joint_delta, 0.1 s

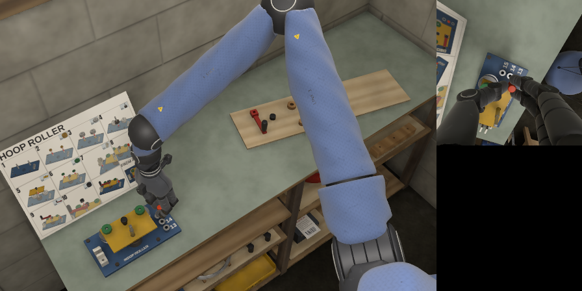R joints -20 121 1 121 -57 15 -13, 551 -571 111, -1 1 -100, -81 59 2, 2, tips 0 -13 176, 15 10 178, -15 13 178. Torso joints 562. Base. Camera 376 229 1407, 0 -62 -79, -100 2 -2

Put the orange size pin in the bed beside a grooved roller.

R491495501502508486500498t500506498i500497499m500494498 B500500500
